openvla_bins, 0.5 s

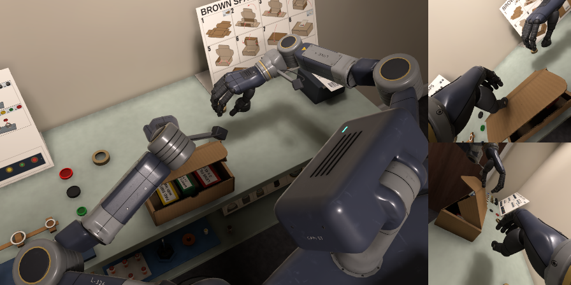R 34 -85 1154, -42 72 54, -80 -2 -59, 30, tips 15 25 124, 21 69 126, 3 69 125, -12 70 122, -27 72 109. L -101 13 1007, -3 50 86, 27 84 -48, 30, tips 16 -27 124, 21 -72 125, 4 -72 125, -13 -73 122, -28 -75 109. Base. Camera 1758, -2 -65 -76

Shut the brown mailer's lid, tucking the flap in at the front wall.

128 128 128 127 127 126 78 128 128 128 128 128 128 128 128 128 128 128 128 128 128 128 129 129 127 129 128 127 103 128 131 128 128 128 128 128 128 128 128 128 128 128 128 128 128 128 128
